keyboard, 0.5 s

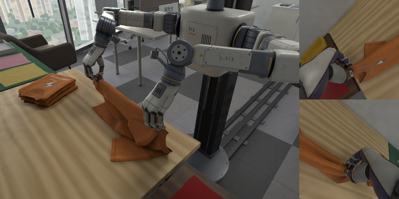R -230 425 830, 12 99 10, -78 16 -61, 3, tips 17 42 123, 21 60 125, 4 60 125, -12 55 122, -28 57 109. L 24 415 509, 14 98 11, 77 -18 61, 2, tips 16 -43 122, 21 -60 125, 4 -60 124, -12 -57 122, -27 -58 109. Base. Camera 1387, 0 55 84, 100 0 0

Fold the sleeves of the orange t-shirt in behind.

R> d14 r5 w10 x3 L> d15 r5 w12 x1
